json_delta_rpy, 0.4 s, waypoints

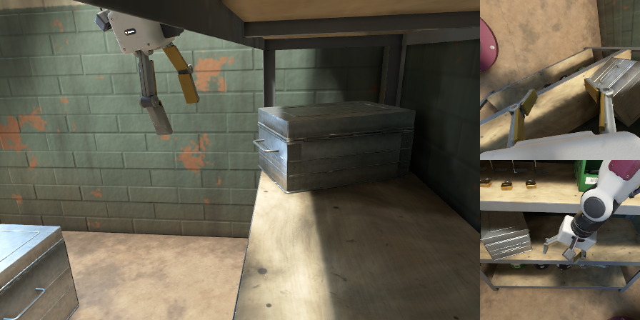R 309 468 700, 17 27 -95, 15 95 29, 111. Camera 493 -84 789, -13 94 -30, 99 13 -3

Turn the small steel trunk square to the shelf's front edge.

{"arm": {"position": {"x": 18.2, "y": 76.7, "z": -41.4}, "rotation": {"roll": 18.0, "pitch": -3.6, "yaw": -8.2}, "grip": 0.58}}
